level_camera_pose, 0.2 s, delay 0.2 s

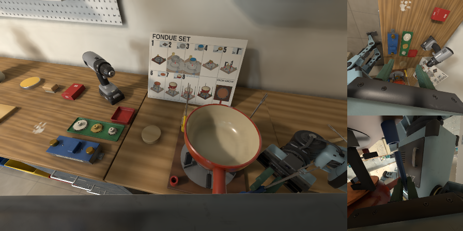R 206 363 66, -84 1 -55, 55 -1 -84, 12. L -506 163 252, 42 88 20, 23 -32 92, 58. Base. Camera 496, 0 77 63, 100 0 0
R552591266416501445555499416012 L373541313542588520523468592058 B500500500

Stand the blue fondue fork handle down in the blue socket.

R551592267416502445555499416000
